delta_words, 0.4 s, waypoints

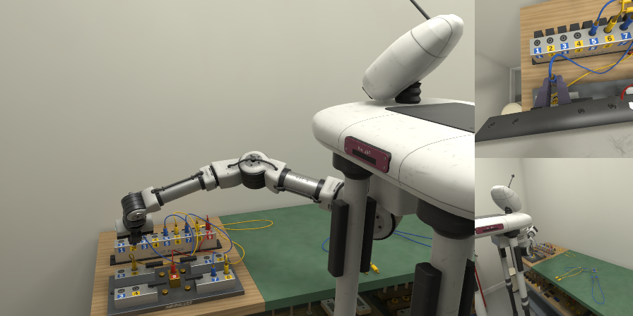R -353 635 1196, -22 78 58, 94 0 35, 13. Base. Camera 774, -1 29 96, 100 2 0

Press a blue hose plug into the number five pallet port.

R left 34 down 18 near 55 tipaway 7 cw 5 tipleft 2 close 13
